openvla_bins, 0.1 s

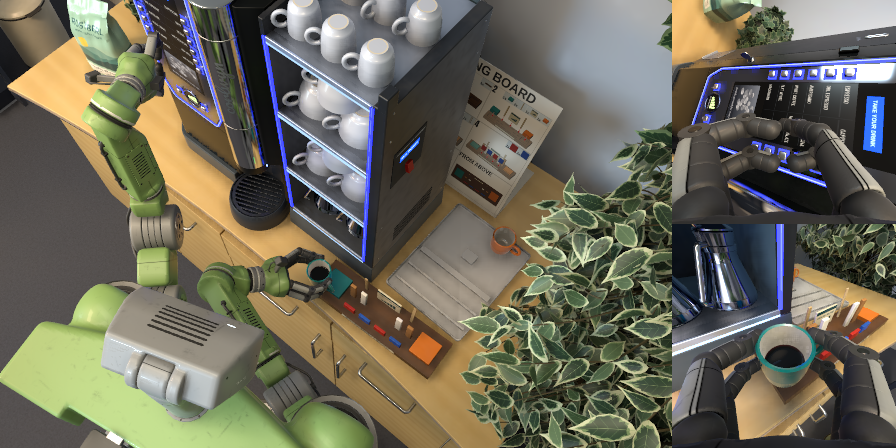R -38 117 1503, 90 -7 42, 28 83 -48, 46, tips 19 -29 146, 18 33 146, -18 33 146, -18 -32 146. L -366 -341 1250, 6 -63 77, 10 -77 -63, 0, tips 1 0 147, 18 -11 108, -18 -11 108, -18 11 108. Base. Camera 1493, -2 -45 -89

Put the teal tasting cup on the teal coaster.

129 129 128 128 129 130 63 128 128 128 128 128 128 128 128 128 128 128 128 128 128 128 128 128 128 0 128 128 128 128 128 128 128 128 128 128 128 128 128 128 128
